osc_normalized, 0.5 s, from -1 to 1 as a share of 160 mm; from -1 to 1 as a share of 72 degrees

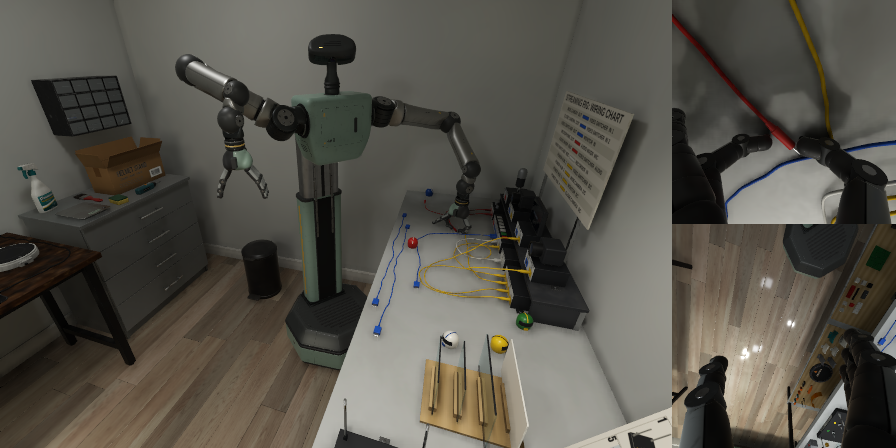R 269 -469 367, 0 0 -100, 42 91 0, 126, tips 0 -75 145, 23 74 147, 0 74 147, -23 74 147. L 387 476 2, -6 1 -100, 96 26 -6, 24, tips 0 22 128, 23 -102 129, 0 -20 130, -23 -104 128. Base. Camera 1289 -687 764, -77 43 -46, 50 87 -2

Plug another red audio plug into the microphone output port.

[0.000, 0.000, 0.000, 0.000, 0.000, 0.000, -1.00, 0.000, 0.000, 0.000, 0.000, 0.000, 0.000, 0.000, 0.000, 0.000, 0.000, 0.000, 0.000, -0.002, -0.005, 0.120, 0.000, 0.000, 0.000, 0.62, 0.000, 0.000, 0.000, 0.000, -0.012, -0.005, 0.000, 0.000, 0.000, 0.000, 0.000, 0.000, 0.000, 0.000, 0.000]
